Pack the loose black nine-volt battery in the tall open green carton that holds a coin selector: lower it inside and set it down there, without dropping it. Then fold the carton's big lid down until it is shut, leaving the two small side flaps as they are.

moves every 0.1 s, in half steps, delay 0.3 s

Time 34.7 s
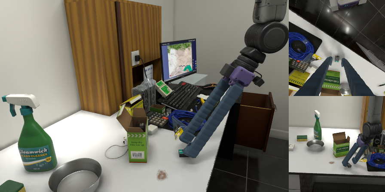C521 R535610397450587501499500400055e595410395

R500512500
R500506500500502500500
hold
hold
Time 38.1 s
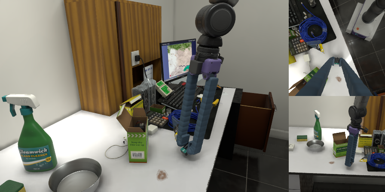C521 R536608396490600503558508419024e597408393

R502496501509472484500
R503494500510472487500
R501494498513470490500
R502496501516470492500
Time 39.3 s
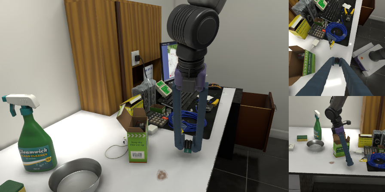C521 R536606396508594534597501474024e590421370

R500498500519472502500
R500498500519472502500
R501498498520472503500
R501496498520472503500
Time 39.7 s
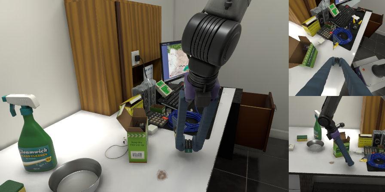C521 R536606396500587549600501497024e592423359

R500496500520470503500
R502498501520470503500
R502498501519472504500
R500500500518472506500
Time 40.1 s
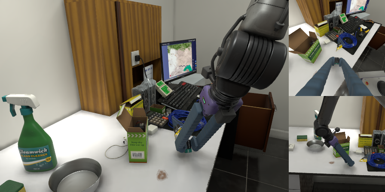C521 R536607395487579560598502519024e594426348

R500500500517472508500
R501500498517472510500
R501500498517472510500
R500502497517472510500
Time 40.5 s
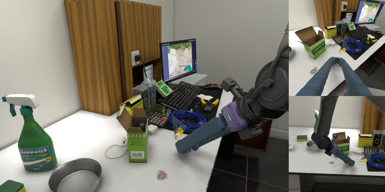C521 R536607396470569566591501540024e595431338

R500502500517472510500
R500502497516472512500
R500508497511480508500
R501512498508488503500
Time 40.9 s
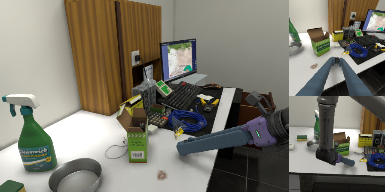C521 R536608395451558565581501559024e594441329

R500510500
R502504501
hold
hold
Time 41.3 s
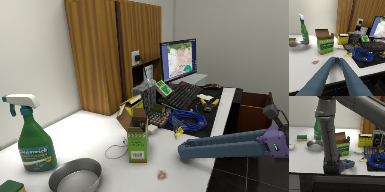C521 R535611395440550562572500570024e592450324

R502500501498500499527
hold
hold
hold
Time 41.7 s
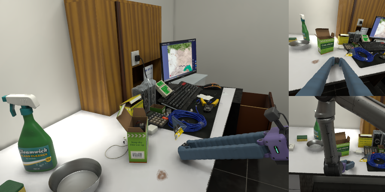C521 R535611395440550562572500570026e592451324

hold
hold
R500494500498508499500
R499492502495516496500
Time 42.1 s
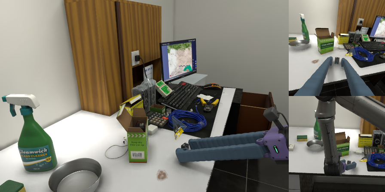C521 R535611395440550562572500570052e592450325

R499492502492526494500
R499490502489532492500
R498490499487534490500
R500490500484536491500
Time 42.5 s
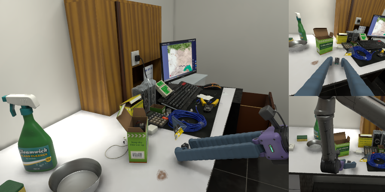C521 R535610395448554567579500561052e593446326

R500490500485536494500
R497490500484534495500
R499492502485534496500
R500490503485534496500
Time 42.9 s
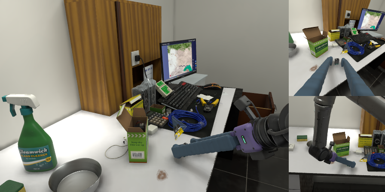C521 R534609394471564572593500537052e593438333

R500492500484534498500
R499494502484534498500
R499494502483534500500
R499494502484534501500
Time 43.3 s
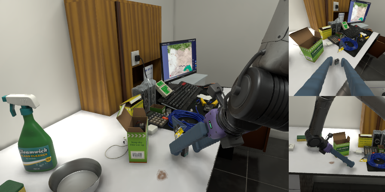C521 R534608394494573568600501508052e590436342

R500494503486534502500
R500496503485534504500
R499498504485534504500
R500496503485534504500
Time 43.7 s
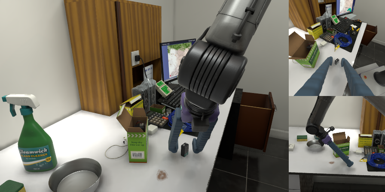C521 R533607394510581558598500482052e586436353

R499498502485534506500
R499496502485534506500
R500496503487534508500
R500498503486534509500
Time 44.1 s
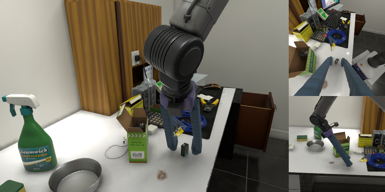C521 R533607395520587546592500460052e583436363

R502498501487534510500
R500496503488530509500
R502498501491522506500
R502498501495514504500
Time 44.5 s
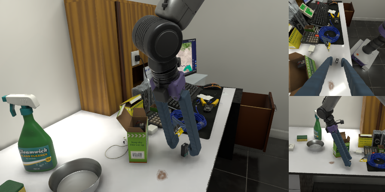C521 R532607395524592530576501435052e582433374

R502496501496508502500
R502496501
R502498501500500500500
hold
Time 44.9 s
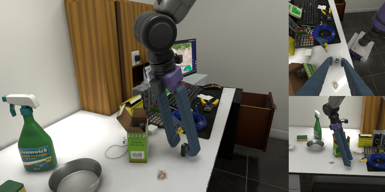C521 R532607395524594524570500428052e582431379

hold
hold
R502496497
R502496494
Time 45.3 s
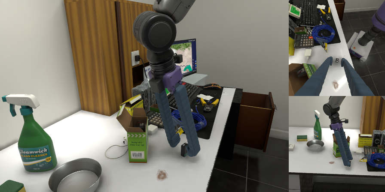C521 R532607395525594524570500428052e582432379

hold
hold
R502498501
hold
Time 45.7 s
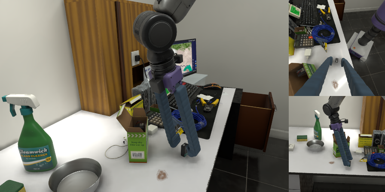C521 R532607395525594524570500428052e582431379

R502496501500500500460
R502496501500500500460
R503496500500500500460
R503498500500500500467
hold
R500498500
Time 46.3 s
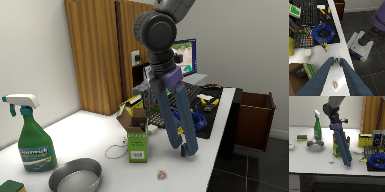C521 R532607395525594524570500428016e582432379

hold
hold
R502488501
R502474501499502502500
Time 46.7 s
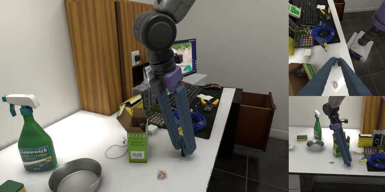C521 R532607395525594524570500428015e582432379

R500450500499504502500
R500428500496508502500
R497406500495516504500
R496392502491522506500
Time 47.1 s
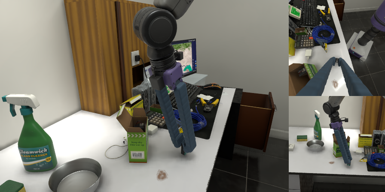C521 R532602395524594523569500427015e584428379

R493388500488526506500
R489394502488530506500
R470414503488532506500
R456436505487532508500
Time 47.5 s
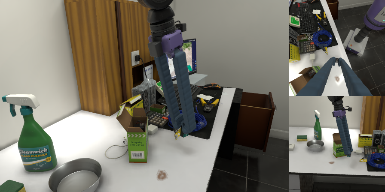C521 R531577395521597512555498416015e594413386

R442466507486534509500
R430486507486534509500
R423502509484534511500
R418510509486534512500
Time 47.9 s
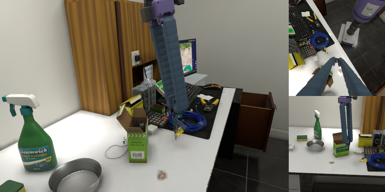C521 R520566396517599497532492406015e597408395

R420508510488532513500
R426508509488532513500
R437508507489528512500
R448504506492522511500
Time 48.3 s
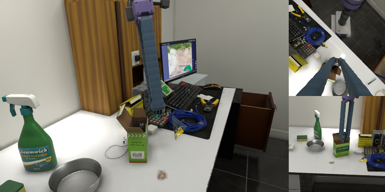C521 R504567397509598485511484402015e591417404

R465502504494514508500
R480500503496508505500
hold
R500496500499502502500
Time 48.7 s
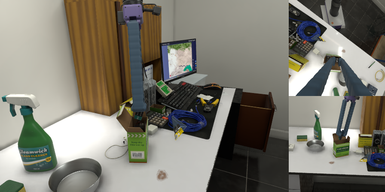C521 R492569399500597478496478403015e589421409

hold
hold
hold
hold
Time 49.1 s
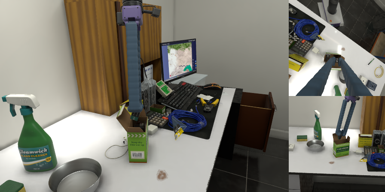C521 R491569399498597476494476403015e589420410

hold
R502504501
R502512501
R502526501
R502536501
R500544500502502501500
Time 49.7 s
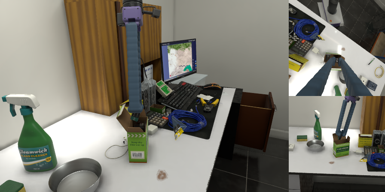C521 R491571399499597476494476403015e588421410

R501546498
R501542498
R502536501
R502528501
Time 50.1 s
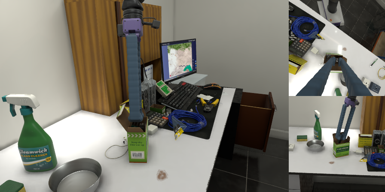C521 R491581399499597477493477403015e586426410

R503524500
R502518497
R500512493
R500510493
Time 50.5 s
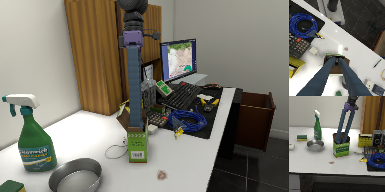C521 R491589399499597477493477403015e584430411

R502510494
R502512497508500499500
R502512501518500499500
R502512501528500499500
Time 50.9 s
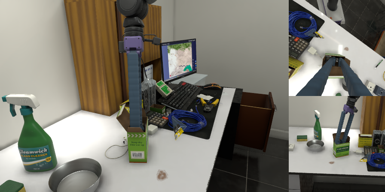C521 R490593397498597477493477403015e582431410

R502512501530500500500
R502516501523500500500
R500518500513500500500
R502518501504500501500
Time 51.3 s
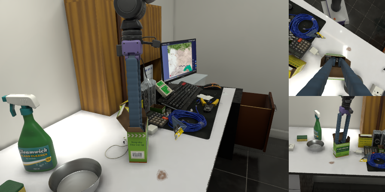C521 R491596398500600494493494400015e581431400

R502524501
R502530501
R502536501
R502540501
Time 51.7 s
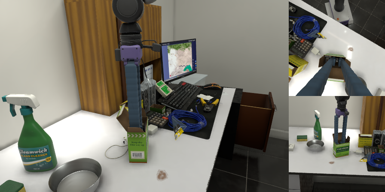C521 R491598398499600498493498400015e581433397

R502540501
R502540501
R502538501
hold
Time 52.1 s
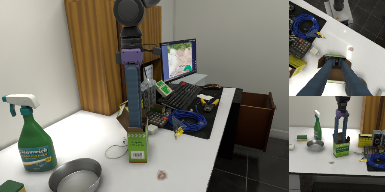C521 R491601397499600498492498400015e580435397

hold
hold
hold
R502526501
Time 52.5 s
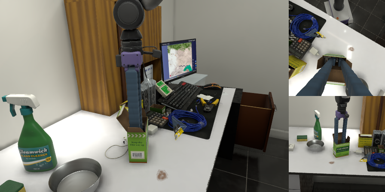C521 R491603397500600498492498400015e579436397

R502528501
R502528501
hold
hold
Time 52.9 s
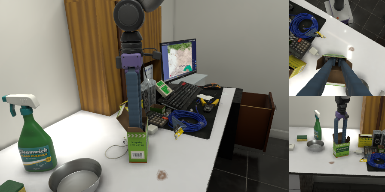C521 R491604397500600499492498400015e579436397

hold
R502508501503498500518
R502496501
R502494501
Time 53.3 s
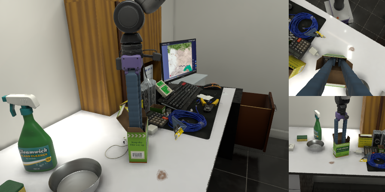C521 R491605397500600499492499400015e579437397

hold
hold
hold
hold
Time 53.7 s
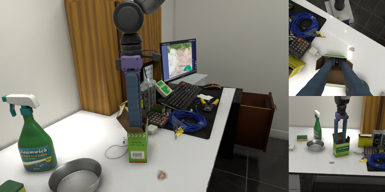C521 R491605398500600499493499400018e579437396

hold
R502494501502500501493
hold
hold
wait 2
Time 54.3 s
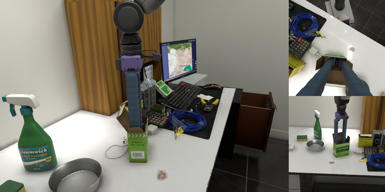C521 R491604398499600500493500400011e579436396

R502498501
R502494501
R502490501
R503484500
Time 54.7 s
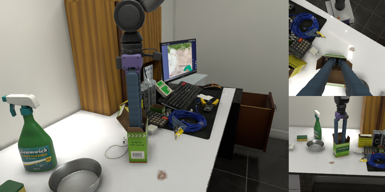C521 R491604398499600500493500400011e579435396

R503486500
hold
hold
R500488500
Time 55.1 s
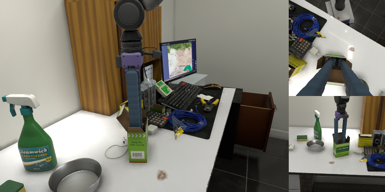C521 R491602398499600500493500400011e580434396

R500474500
R500456500
R502444501
R502436501
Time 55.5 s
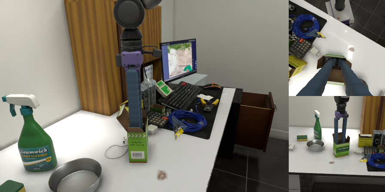C521 R491600398500600500493500400011e581433396

R502430501
R502416501
R502406504
R497400508
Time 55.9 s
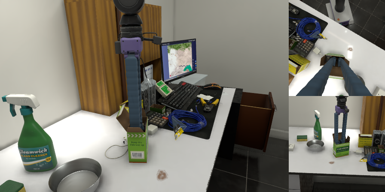C521 R491586398499600500493500400011e585426396

R484408511
R453442512
R424478515
R418504516
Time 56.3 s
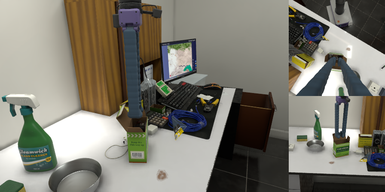C521 R490568399499600500493500400011e590418397

R424506515
R439516511
R462546507
R488566503
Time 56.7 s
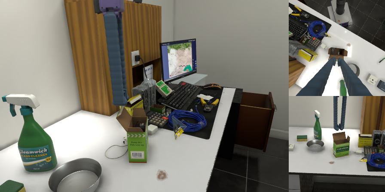C521 R473563402501600500493500400011e578438398

R509562502
R527542500
R541508498
R551484496
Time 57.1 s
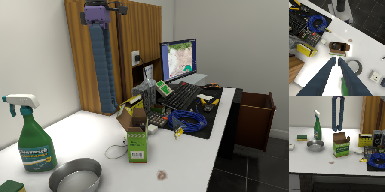C521 R468574403501600500493500400011e574448399

R555478496
R555486496
R557498498
R552510497
